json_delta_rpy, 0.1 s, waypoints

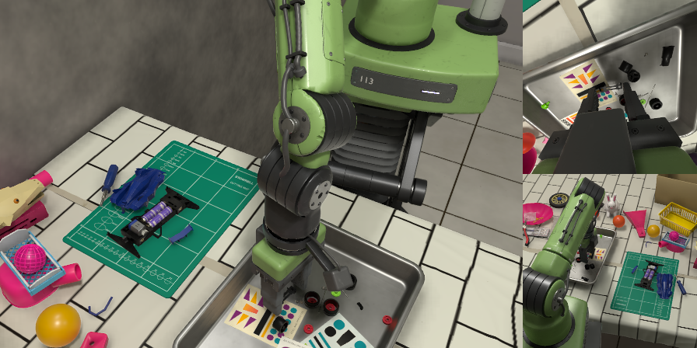R 475 -53 26, 0 0 -100, -91 41 0, 47. Camera 863 32 630, -69 -22 -69, -32 95 1

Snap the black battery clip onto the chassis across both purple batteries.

{"arm": {"position": {"x": -0.5, "y": -0.4, "z": -10.5}, "rotation": {"roll": -0.2, "pitch": 0.4, "yaw": -0.6}}}
